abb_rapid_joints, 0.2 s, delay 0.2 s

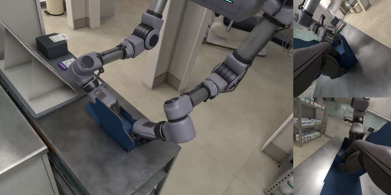R joints 17 -5 74 47 -102 -79, 416 -81 24, -27 21 -94, -1 97 23, 0, tips 15 42 123, 21 53 125, 5 53 125, -12 43 55, -28 40 50. L joints 2 -10 95 35 -84 -91, 431 77 21, 21 -13 -97, -5 99 -14, 4, tips 14 -35 124, 21 -53 125, 5 -54 124, -12 -44 56, -27 -39 52. Torso joints 658. Base. Camera 815 372 697, -58 -45 -68, -71 69 15
T_ROB_R: MoveAbsJ [17.2,-4.8,74.0,46.8,-102.4,-79.1], vmax, fine, tool0;
T_ROB_R: g_MoveTo 0.0;
T_ROB_R: Set_thumb [15.3,41.5,123.0];
T_ROB_R: Set_index [20.9,53.2,125.3];
T_ROB_R: Set_middle [5.0,53.5,124.9];
T_ROB_R: Set_ring [-11.8,43.3,55.4];
T_ROB_R: Set_little [-27.8,40.3,50.5];
T_ROB_L: MoveAbsJ [2.3,-10.0,94.8,34.7,-84.3,-90.8], vmax, fine, tool0;
T_ROB_L: g_MoveTo 4.0;
T_ROB_L: Set_thumb [14.5,-34.6,124.0];
T_ROB_L: Set_index [20.9,-53.0,125.0];
T_ROB_L: Set_middle [5.0,-54.1,124.1];
T_ROB_L: Set_ring [-11.8,-43.7,55.9];
T_ROB_L: Set_little [-27.4,-38.7,51.9];
Set_torso [658.3];
Set_base [0.0,0.0,0.0];

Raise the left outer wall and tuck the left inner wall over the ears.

T_ROB_R: MoveAbsJ [17.0,-4.8,74.5,46.8,-102.6,-78.8], vmax, fine, tool0;
T_ROB_R: Set_thumb [19.1,66.2,111.0];
T_ROB_R: Set_index [19.9,34.8,116.3];
T_ROB_R: Set_middle [5.0,41.2,117.5];
T_ROB_R: Set_ring [-11.8,43.3,55.3];
T_ROB_R: Set_little [-27.5,40.2,50.8];
T_ROB_L: MoveAbsJ [2.4,-9.2,93.3,35.7,-84.1,-89.8], vmax, fine, tool0;
T_ROB_L: g_MoveTo 0.0;
T_ROB_L: Set_thumb [14.8,-36.2,123.6];
T_ROB_L: Set_index [20.9,-52.4,124.3];
T_ROB_L: Set_middle [5.0,-52.9,123.4];
T_ROB_L: Set_ring [-11.7,-43.2,56.3];
T_ROB_L: Set_little [-27.2,-38.9,51.4];
Set_torso [656.1];
Set_base [0.1,0.1,0.0];
